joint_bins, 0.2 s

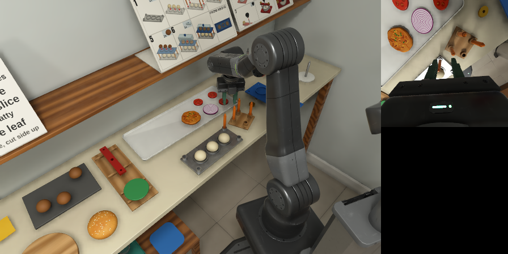R joints -6 31 84 -1 62 22, 563 -14 144, 6 -1 -100, -26 -97 0, 34. Torso joints 440. Base. Camera -302 415 935, 69 -19 -70, -32 -95 -5

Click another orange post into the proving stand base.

144 127 121 130 138 111 78 128 128 128 128
